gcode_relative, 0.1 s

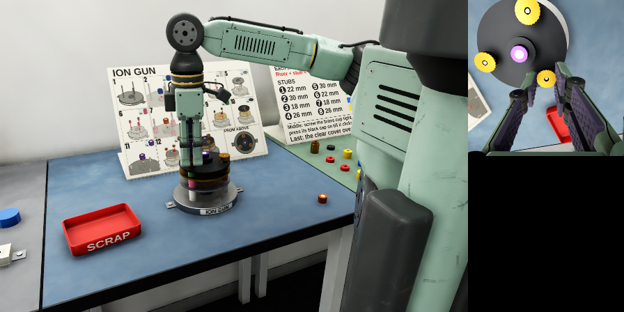R 641 159 128, 0 0 -100, -99 15 0, 22. Base. Camera -15 299 418, 86 -31 -40, -34 -94 1

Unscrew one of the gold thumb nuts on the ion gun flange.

G91 G1 X0.0 Y0.0 Z0.0 A0.0 B0.0 C11.8 S17.5
